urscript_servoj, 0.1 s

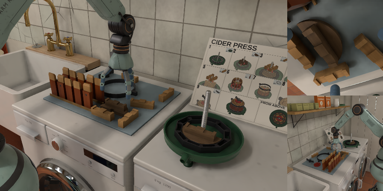R joints 4 36 95 0 48 56, 514 -36 94, -7 0 -100, 50 -87 -4, 129, tips 0 -72 147, 63 36 147, -63 36 146. Torso joints 313. Base. Camera -176 -583 523, 75 48 -46, 54 -84 1
servoj([0.0696, 0.6360, 1.6517, 0.0072, 0.8374, 0.9721])
rq_move(24)
set_thumb([0.000, -0.072, 0.147])
set_index([0.063, 0.036, 0.147])
set_middle([-0.063, 0.036, 0.146])
set_torso([0.313])
set_base([0.000, 0.000, 0.0000])

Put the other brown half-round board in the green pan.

servoj([0.0681, 0.6648, 1.6571, 0.0075, 0.8034, 0.9728])
set_thumb([0.000, -0.073, 0.147])
